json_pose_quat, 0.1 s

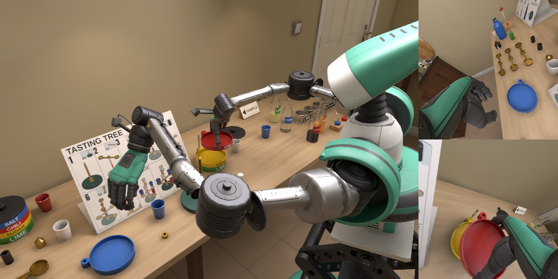R 592 -74 937, 0 2 -100, 66 -75 -2, 96, tips 15 -24 117, 21 116 118, 4 116 119, -12 112 119, -28 109 99. L 548 432 1024, 0 0 -100, 5 -100 0, 30, tips 15 -24 124, 21 -69 125, 4 -70 125, -12 -70 121, -28 -72 109. Base. Camera 16 806 1556, 49 -71 -51, -83 -56 -3
{"right": {"position": [0.592, -0.074, 0.937], "rotation": [0.011, -0.936, -0.353, -0.004], "gripper": 0.096, "thumb": [0.015, -0.024, 0.117], "index": [0.021, 0.116, 0.118], "middle": [0.004, 0.116, 0.119], "ring": [-0.012, 0.112, 0.119], "little": [-0.028, 0.109, 0.099]}, "left": {"position": [0.548, 0.432, 1.024], "rotation": [0.002, 1.000, 0.026, 0.001], "gripper": 0.030, "thumb": [0.015, -0.024, 0.124], "index": [0.021, -0.069, 0.125], "middle": [0.004, -0.070, 0.125], "ring": [-0.012, -0.070, 0.121], "little": [-0.028, -0.072, 0.109]}, "base": [0.000, 0.000, 0.000]}

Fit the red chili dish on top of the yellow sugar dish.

{"right": {"position": [0.594, -0.073, 0.937], "rotation": [0.010, -0.937, -0.350, -0.007], "thumb": [0.011, -0.009, 0.122], "index": [0.020, 0.100, 0.124], "middle": [0.004, 0.107, 0.122], "ring": [-0.011, 0.106, 0.120]}, "left": {"position": [0.547, 0.431, 1.024], "thumb": [0.015, -0.023, 0.124]}}
